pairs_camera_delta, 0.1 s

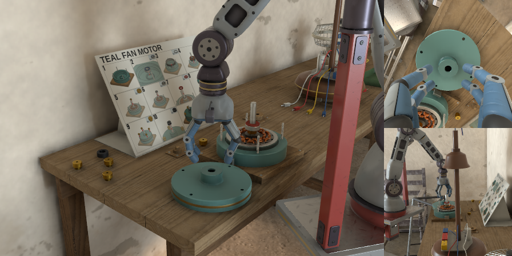R 46 60 1002, 0 92 38, -100 -3 9, 57, tips 19 -36 147, 18 37 147, -18 36 147, -18 -36 147. Base. Camera 530, 0 -93 -38

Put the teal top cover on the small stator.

position x=+0 y=+1 z=+0 rotation rx=-0.2 ry=-0.2 rz=+0.1 grip=-1 thumb thumb_x=+0 thumb_y=+0 thumb_z=+0 index index_x=+0 index_y=+0 index_z=+0 middle middle_x=+0 middle_y=-1 middle_z=-1 ring ring_x=+0 ring_y=+0 ring_z=-1 | base forward=+0 left=+0 turn_left=+0.0
